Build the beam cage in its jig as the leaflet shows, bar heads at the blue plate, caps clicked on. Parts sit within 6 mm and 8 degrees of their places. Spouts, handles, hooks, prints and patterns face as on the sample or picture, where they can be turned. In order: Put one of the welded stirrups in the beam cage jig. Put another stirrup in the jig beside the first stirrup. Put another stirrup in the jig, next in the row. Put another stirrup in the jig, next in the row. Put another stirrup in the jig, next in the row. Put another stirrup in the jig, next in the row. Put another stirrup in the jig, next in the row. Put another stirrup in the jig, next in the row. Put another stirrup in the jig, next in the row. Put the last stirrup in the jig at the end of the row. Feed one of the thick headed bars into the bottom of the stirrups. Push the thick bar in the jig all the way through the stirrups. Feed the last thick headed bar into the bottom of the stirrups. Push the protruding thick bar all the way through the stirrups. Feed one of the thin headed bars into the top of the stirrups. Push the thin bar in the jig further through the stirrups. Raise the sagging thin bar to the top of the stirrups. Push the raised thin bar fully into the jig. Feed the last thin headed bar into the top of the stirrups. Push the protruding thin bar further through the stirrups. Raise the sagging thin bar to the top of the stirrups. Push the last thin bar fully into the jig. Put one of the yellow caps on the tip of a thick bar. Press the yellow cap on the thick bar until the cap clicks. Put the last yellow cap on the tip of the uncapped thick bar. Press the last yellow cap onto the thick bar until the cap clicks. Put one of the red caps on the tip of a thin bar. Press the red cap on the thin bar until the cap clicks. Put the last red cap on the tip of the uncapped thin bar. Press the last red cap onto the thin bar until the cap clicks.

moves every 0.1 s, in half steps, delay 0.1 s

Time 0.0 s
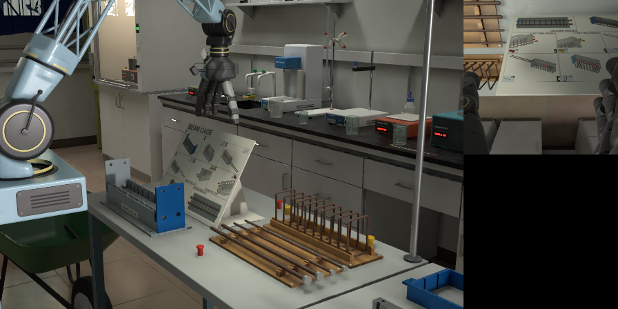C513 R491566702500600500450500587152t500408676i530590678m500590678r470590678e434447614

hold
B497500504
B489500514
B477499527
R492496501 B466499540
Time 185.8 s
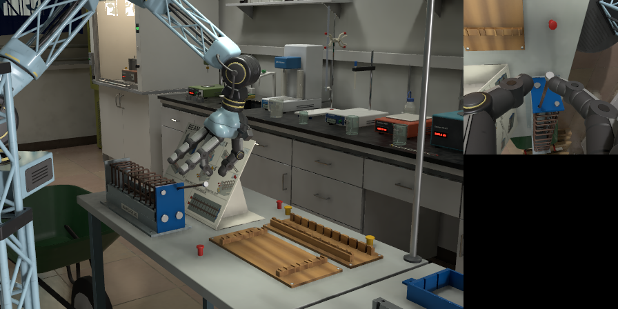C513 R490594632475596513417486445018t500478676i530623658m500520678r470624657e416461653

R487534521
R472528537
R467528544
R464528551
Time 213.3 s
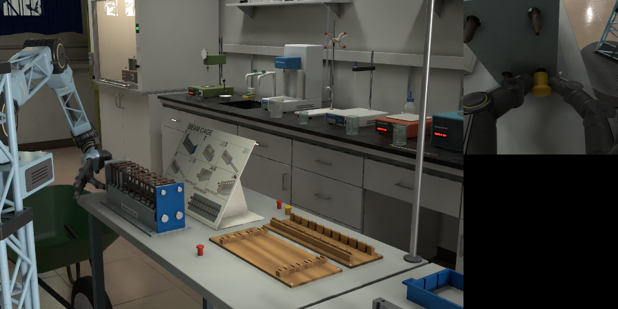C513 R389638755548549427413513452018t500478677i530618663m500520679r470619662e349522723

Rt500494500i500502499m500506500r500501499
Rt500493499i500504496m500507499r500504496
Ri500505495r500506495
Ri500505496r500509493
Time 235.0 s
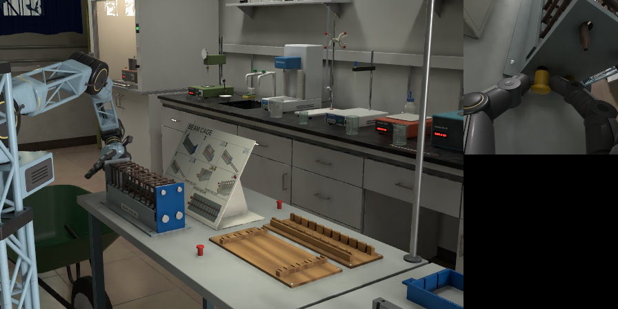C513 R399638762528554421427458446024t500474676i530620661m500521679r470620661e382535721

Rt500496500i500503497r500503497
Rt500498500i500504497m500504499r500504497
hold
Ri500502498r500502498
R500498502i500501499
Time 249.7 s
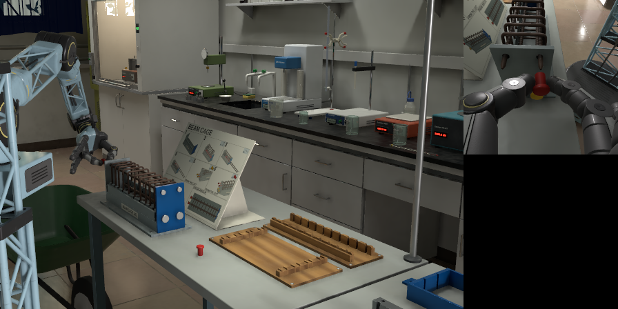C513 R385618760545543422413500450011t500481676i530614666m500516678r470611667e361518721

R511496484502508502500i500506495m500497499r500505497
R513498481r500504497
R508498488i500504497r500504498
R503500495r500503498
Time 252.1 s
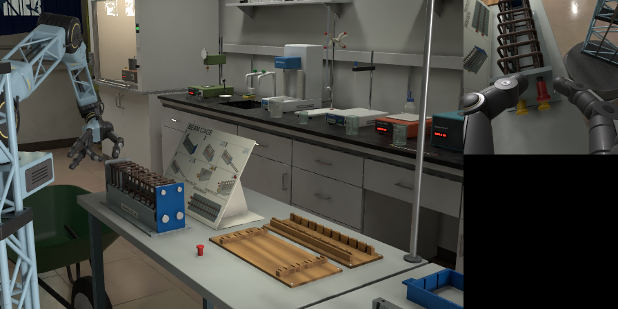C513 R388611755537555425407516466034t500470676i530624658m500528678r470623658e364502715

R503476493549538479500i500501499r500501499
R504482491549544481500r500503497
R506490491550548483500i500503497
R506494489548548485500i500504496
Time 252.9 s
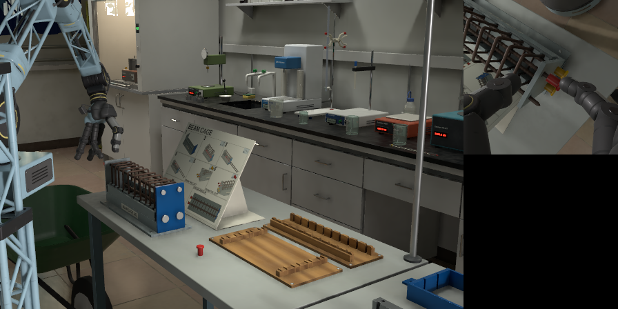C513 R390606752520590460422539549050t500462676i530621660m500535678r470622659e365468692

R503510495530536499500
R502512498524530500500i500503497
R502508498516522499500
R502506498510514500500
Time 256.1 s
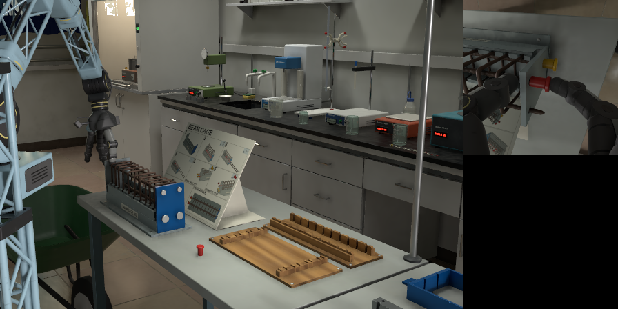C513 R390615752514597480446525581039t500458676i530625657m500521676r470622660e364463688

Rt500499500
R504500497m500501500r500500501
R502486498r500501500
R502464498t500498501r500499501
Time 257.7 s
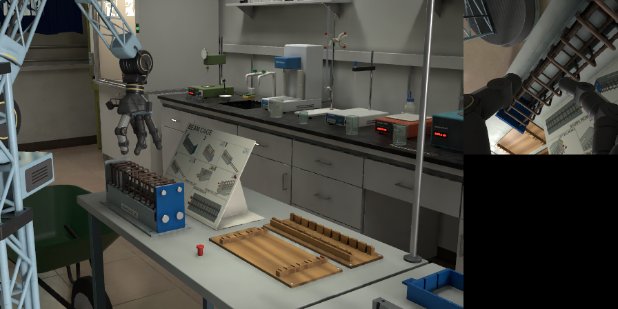C513 R421596707493597476545525586048t500463676i530625657m500534678r470624657e373446662

R575512395487566494500
R575516395487566494500
R574516393485564495500
R572520394483564495500
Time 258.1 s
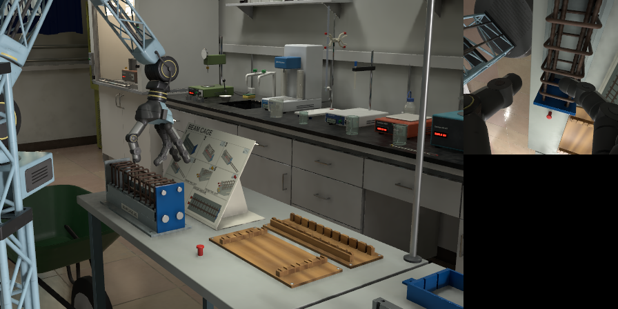C513 R439599681482595473585529545048t500463676i530625657m500534678r470624657e383448660

R573522396482564493500
R573526396481564493500
R573528396479564494500
R573534398478562492500
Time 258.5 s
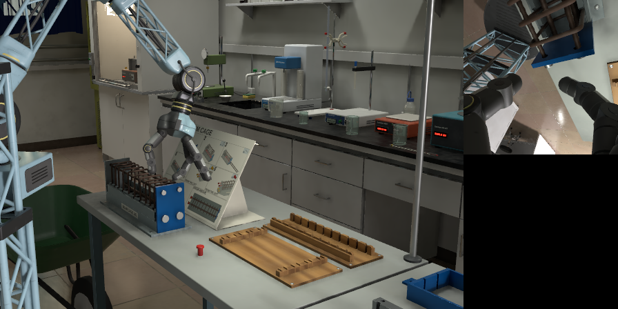C513 R455604658472592472596527495048t500463676i530625657m500534678r470624657e396455664

R572538400476562492500
R570544400474562492500
R568550403474560490500
R558556414474554490500
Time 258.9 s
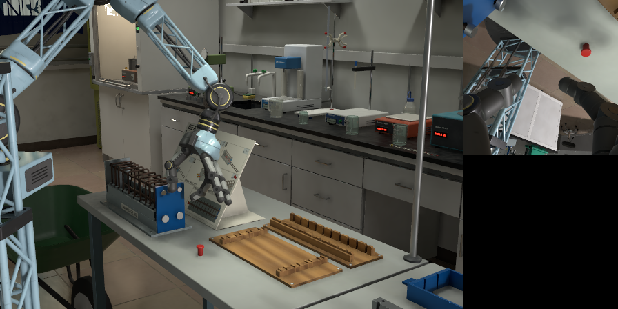C513 R470613636464588470583516447048t500463676i530625657m500534678r470624657e414470669

R548560428476548492500
R536560449479540494500
R523558468483532495500
R510552486489518496500
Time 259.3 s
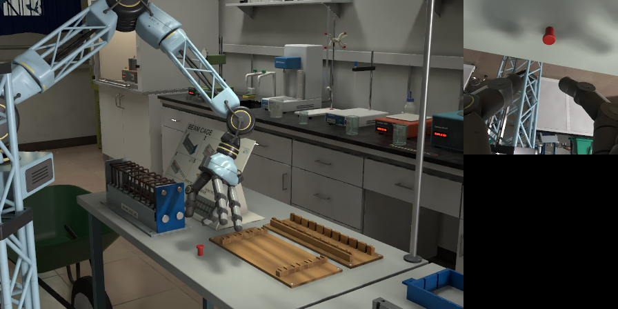C513 R478625625458585469564504423048t500463676i530625657m500534678r470624657e425484672

R503544495495506497500
R502526500
hold
R498498500
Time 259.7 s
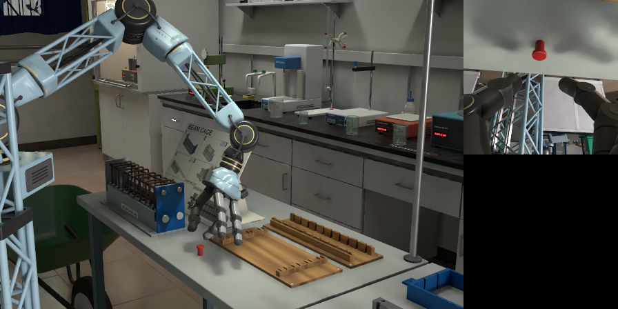C513 R479632623457585468560500420047t500463676i530625657m500534678r470624657e430492674

hold
hold
hold
R501520504t500504500m500497500
R501540506t500505500m500495500
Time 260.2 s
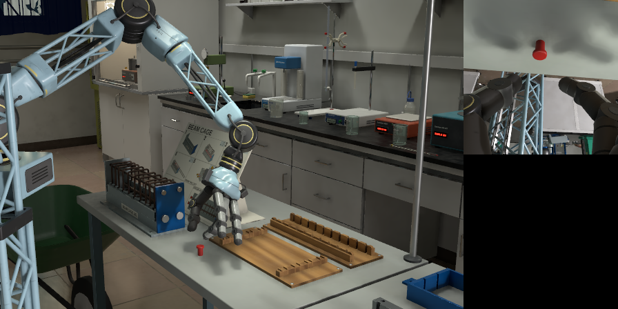C513 R478632624458585468560500420047t500463676i530625657m500534678r470624657e430492674

R503548506t500505500
R500544502t500505500m500496500
R498538500t500505500m500496500
R498534500t500501500m500499500
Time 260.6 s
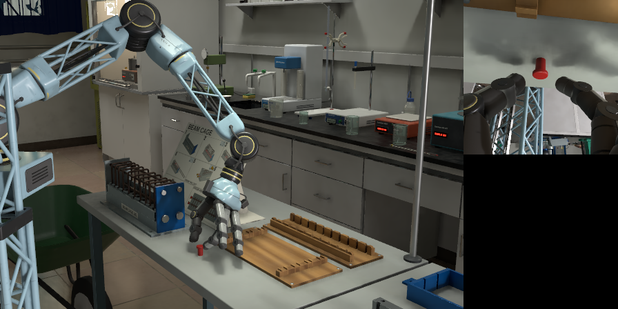C513 R478642624457585468560500420037t500469676i530625657m500529678r470624657e434500675

R500520500t500506499i500497502m500491498r500498502
Rt500501500i500499500m500499500r500501500
R500500500t500503499m500497499r500501500
Rt500509498i500497503m500489497r500496503
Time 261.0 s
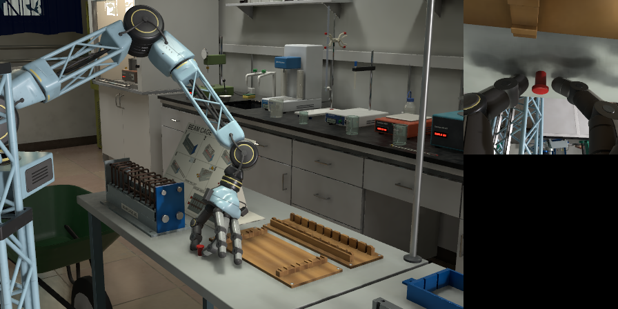C513 R478646625457585468560500420028t500472675i530622658m500524677r470624658e435502675

Rt500502500i500502499m500499501r500500499
Rt500503501m500499502r500501499
Rt500502501m500500502
Rt500503501m500497501
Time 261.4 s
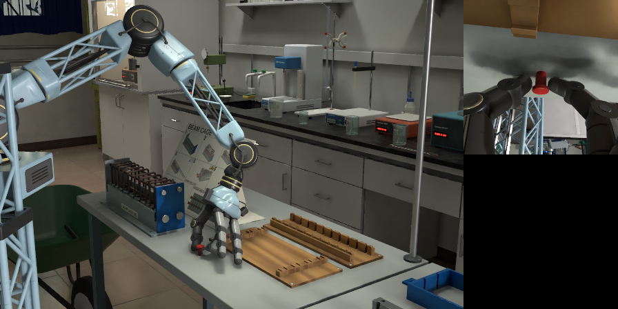C513 R479646625458585468560500420022t500476675i530625657m500521678r470624657e435502675

Rt500504500m500495500
Rt500505500m500495500
Rt500505500m500495500
Rt500505500m500495500
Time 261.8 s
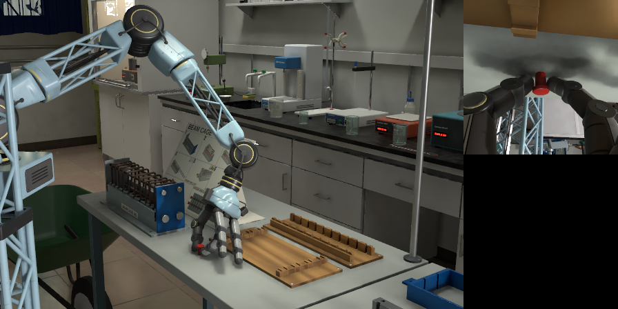C513 R479646625458585468560500420013t500480676i530625657m500517678r470624657e435502675

Rt500501499i500498502m500495498r500498501
Rt500501499i500495504r500494505
R500496500i500494505m500495497r500493506
R500478500t500502499i500494505m500496498r500495504
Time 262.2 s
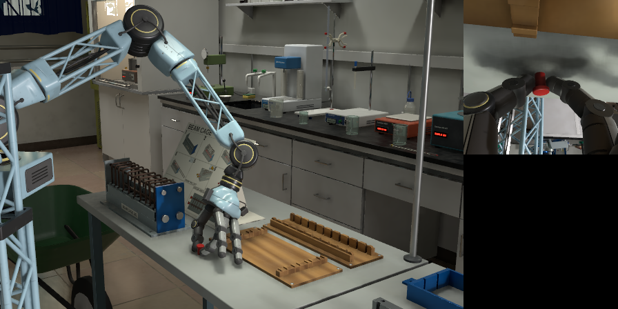C513 R479646625458585468560500420012t500481676i530623658m500516678r470622659e435502675

R500456500500498500500i500493505r500494505
R497446505502490502500i500493505m500497499r500493505
R494444513507478505500
R489444528510464508500i500496503r500496503
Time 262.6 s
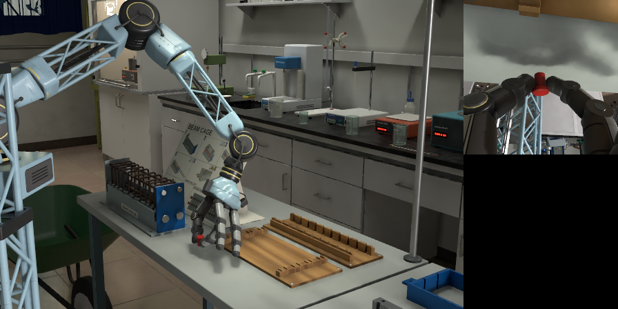C513 R478637625459585467564502423012t500481676i530614665m500515678r470614666e430493674

R485440539512454510500
R475436555513444514500
R470434568515436518500
R463436580514430520500
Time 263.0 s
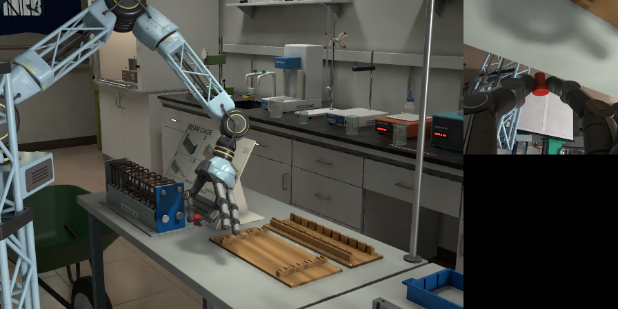C513 R474624635465585461587515453012t500481676i530611668m500516678r470611668e417479674

R460438582512428522500
R459442587510430525500
R457448589510430525500
R455452589509430527500
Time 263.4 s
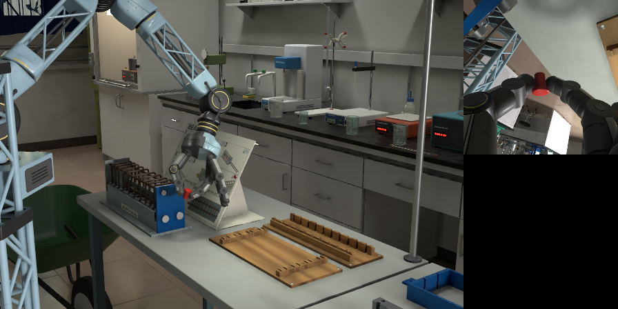C513 R467612651473584454595530499012t500481676i530611668m500516678r470611668e406469674

R451454590505430530500
R451460592503430530500
R452464594503432530500
R450466594502432532500
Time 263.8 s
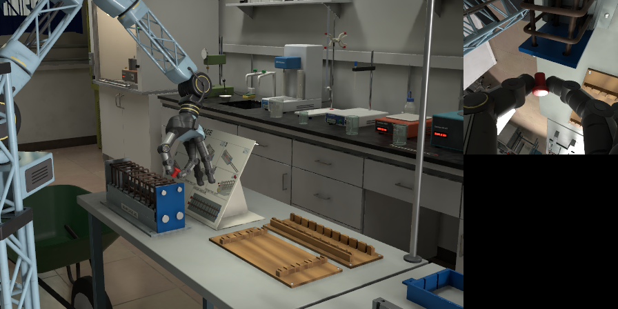C513 R457602671483582446574547548012t500481676i530611668m500516678r470611668e395462674

R447468593500432535500
R446474593496434535500
R446476595494434536500
R446480595494434536500
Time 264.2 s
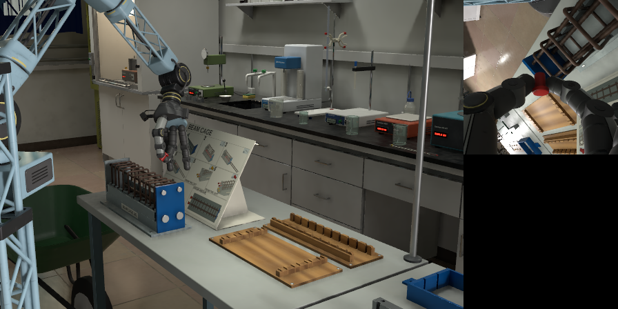C513 R444594694494578438520562576012t500481676i530611668m500516678r470611668e387461678

R444484595493436538500
R442488594489436539500
R444490593487438541500
R442494594487438541500
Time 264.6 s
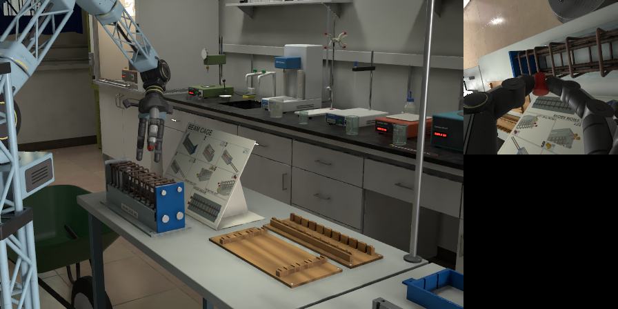C513 R434591712503574433471565570012t500481676i530611668m500516678r470611668e384465683

R442498594485440541500
R440504594483440542500
R440510594481440544500
R439516590478442545500
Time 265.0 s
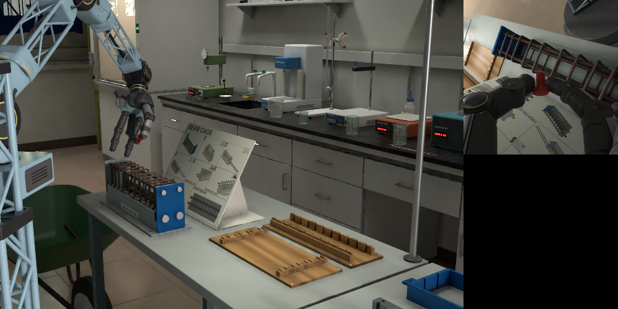C513 R419590735514568428421551533012t500481676i530611668m500516678r470611668e382477696

R439522590476444545500
R439530590476446545500
R440536586474446545500
R442544575473448543500
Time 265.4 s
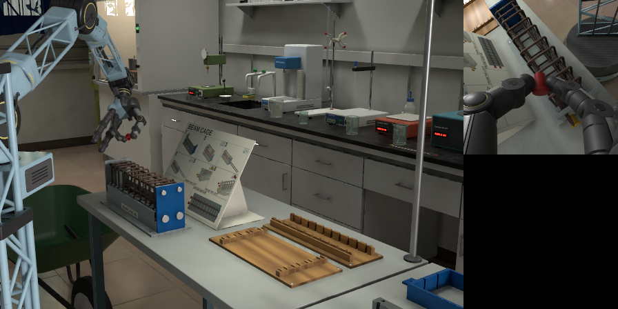C513 R408594752522562424404526493012t500481676i530611668m500516678r470611668e379491706

R449552566473454541500
R460556552476462537500
R472556536479468530500
R483554519482474524500
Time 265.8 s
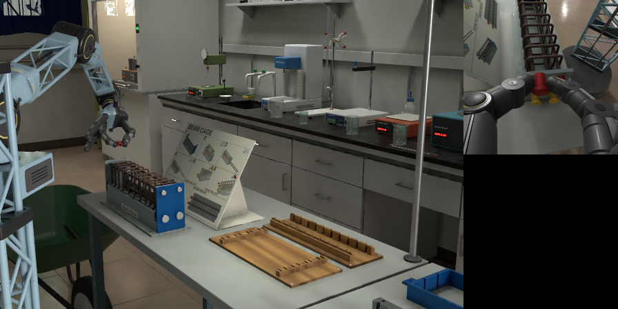C513 R396605768531554422411487456012t500481676i530611668m500516678r470611668e373517719

R491552508487478519500
R502548498492488512500
R506540491497496505500
R505526493
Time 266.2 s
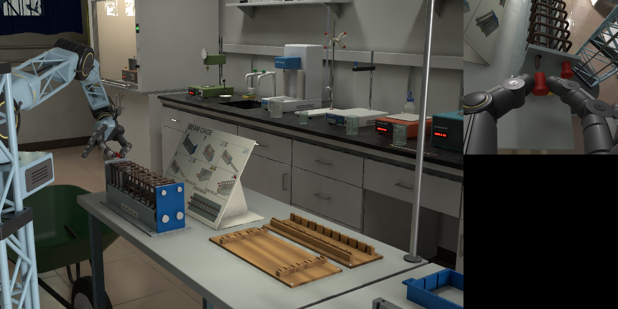C513 R395616769535550421420472447012t500481676i530611668m500516678r470611668e372526722

hold
hold
hold
R507498493500504500500
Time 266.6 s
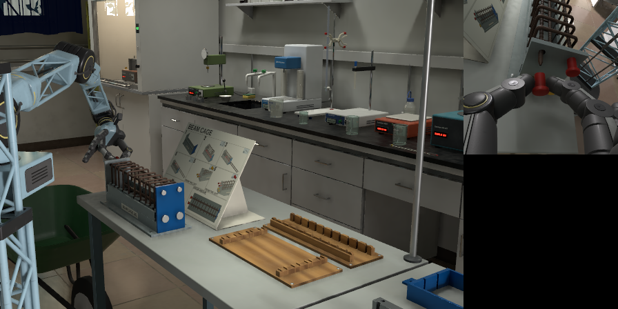C513 R395618768535551421420472447012t500481676i530611668m500516678r470611668e372527722

R510498488500508502500i500501499m500498499r500501499
R513498483502510502500t500501499i500502498r500502498
R513498483i500504497m500499500r500504497
R511498484t500501500i500505497r500504497
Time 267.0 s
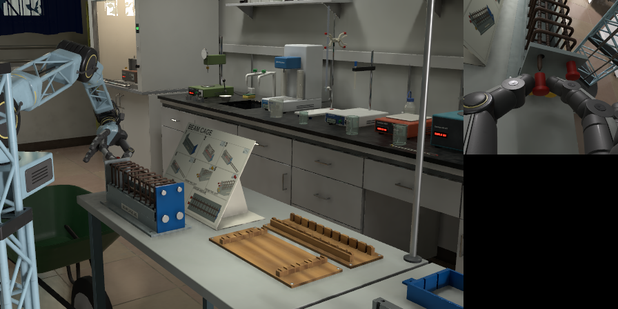C513 R397618766531551420418472451012t500481676i530611667m500516678r470611667e375525721

R509500484i500504497r500504497
Ri500503498r500504497
Ri500502498
R500500500i500503498r500503498
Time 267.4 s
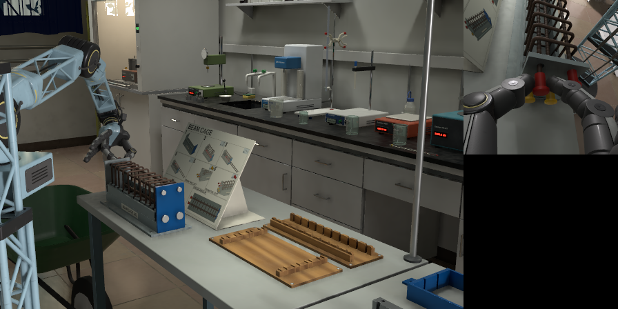C513 R399618763530552420417472451013t500481676i530617663m500517678r470617663e377522719

Rt500500499
hold
R505500495
R508500488t500501500i500500499r500501500
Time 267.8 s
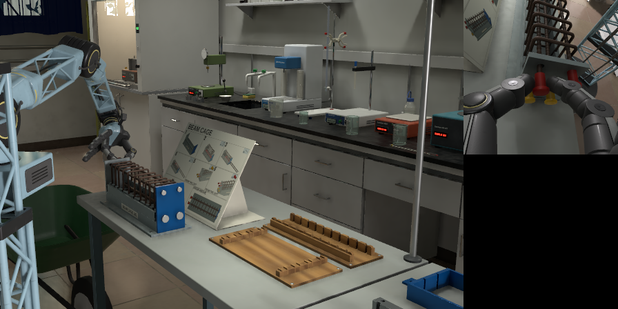C513 R399618763530552420417472451013t500480675i530619662m500516678r470619662e377522719

hold
Ri500501499
hold
Rr500501499
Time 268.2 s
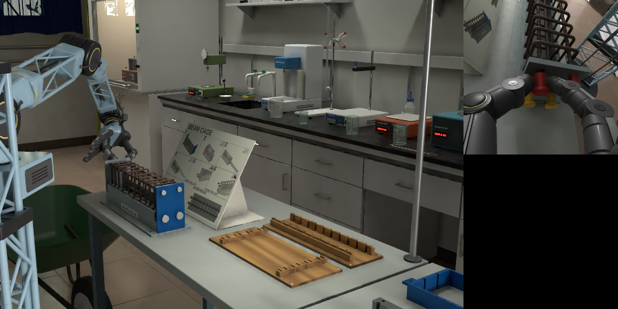C513 R400618762530552420417472451013t500480676i530620661m500516678r470620661e378521719

Rm500499500
Rt500501500r500501500
R500500500498500498500t500499500m500501500
Rr500499501
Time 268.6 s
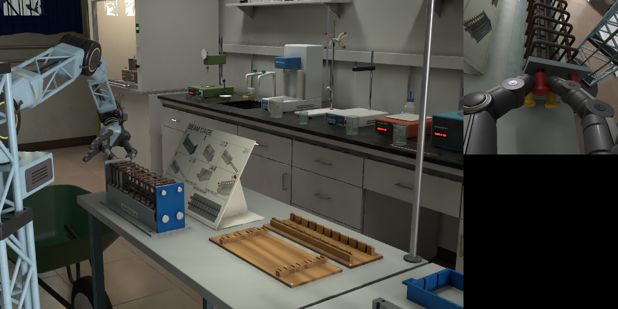C513 R400618762530551419417472451013t500480676i530620661m500517679r470621660e378521719

R500498500t500498500m500501500
R504488501502502500500t500498500m500502500
R506478501504502499500t500495500i500502498m500506500r500502498
R504476501508506497500t500492500i500503497m500508499r500503497
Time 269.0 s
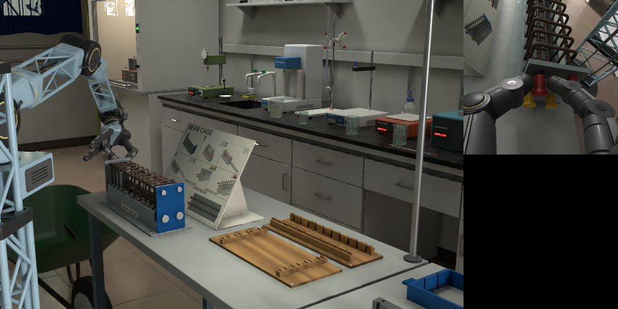C513 R400615762530552420417473452018t500478676i530620661m500519679r470620661e378519718

R502480502512510490500t500489500i500504497m500510499r500504497
R502484500518516485500t500488500m500511500r500505496
R500482498525520479500t500489500m500511500
R502476498532524474500t500493500
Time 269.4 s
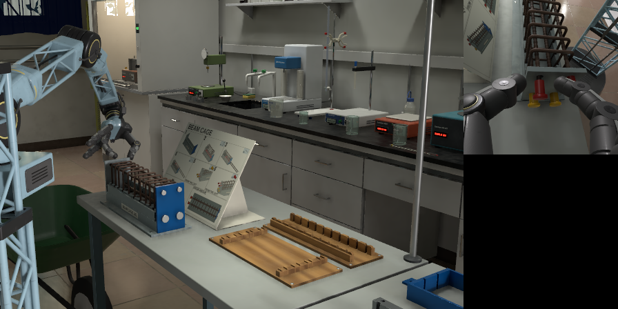C513 R401612762528557423411486457039t500467676i530625657m500529678r470624658e379514717

R500472498536530471500
R502474498539538471500r500502498
R501480494542544472500i500500499
R503486491542546474500
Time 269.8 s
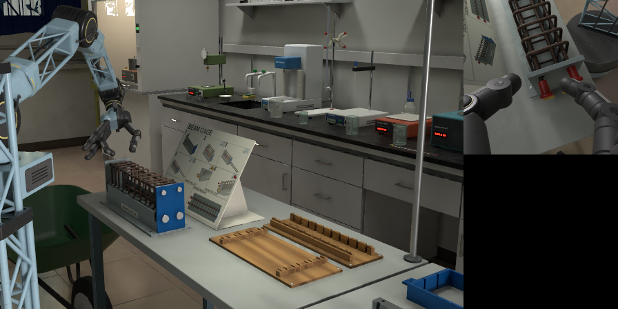C513 R401607762523573436403519486049t500462676i530624658m500535678r470623659e378494708

R502492489541548478500i500501499
R502494489541550478500i500505496
R504494489541550478500i500505496
R500496490541550478500i500503497
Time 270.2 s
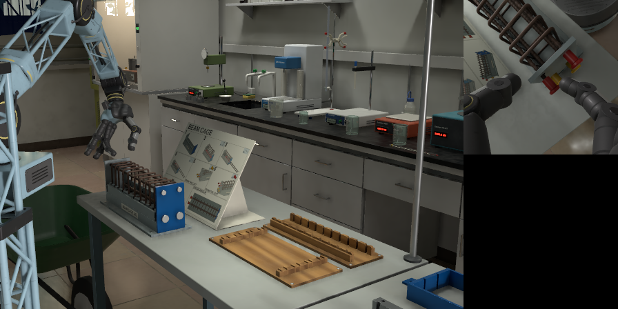C513 R401606760518585451409533524050t500462676i530624658m500535678r470623659e378482701

R500498490539550481500
R499504492534546486500
R501508496529542491500i500503497
R502512498526536495500
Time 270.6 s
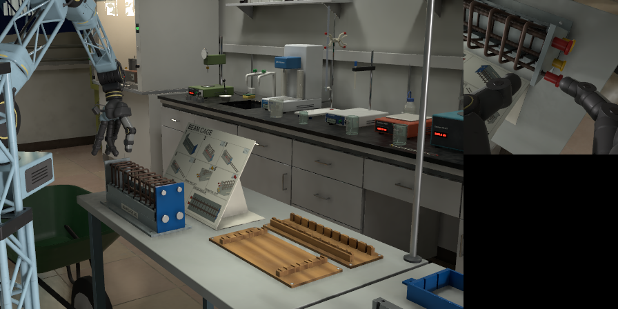C513 R401607759515594470430532563050t500462676i530622659m500535678r470623659e375469691

R502510498520528496500
R502506498514520498500
R500504500510512498500
R500502500506506501500
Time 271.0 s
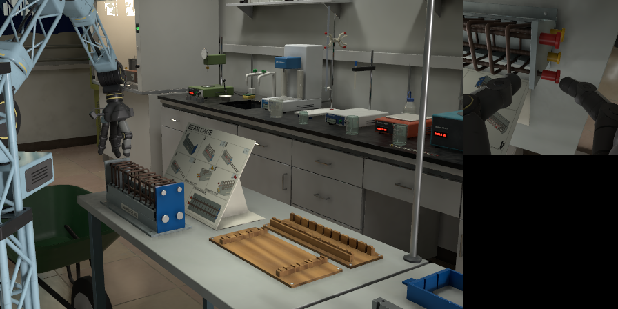C513 R401609759513597481445523580050t500462676i530623659m500535678r470623659e374465687

hold
R500500500500500500500
hold
R500502500
